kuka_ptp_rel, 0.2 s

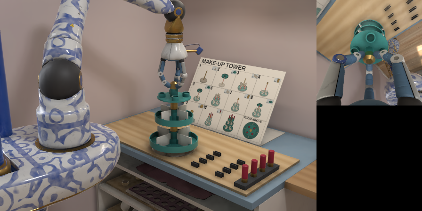R joints -54 40 -61 96 38 66 132, 526 100 256, 1 0 -100, -86 -52 -1, 23, tips 0 -20 145, 17 10 145, -16 9 145. Torso joints 583. Camera -367 -973 626, 58 76 -31, 79 -61 0

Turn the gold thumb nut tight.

PTP_REL {A1 0.03, A2 -0.03, A3 0.08, A4 -0.01, A5 -0.06, A6 -0.03, A7 0.06}
GRIP(0.0)
SET_thumb({thumb_x 0.0, thumb_y -3.1, thumb_z 1.7})
SET_index({index_x 3.9, index_y 2.0, index_z 3.0})
SET_middle({middle_x -4.1, middle_y 2.8, middle_z 3.1})
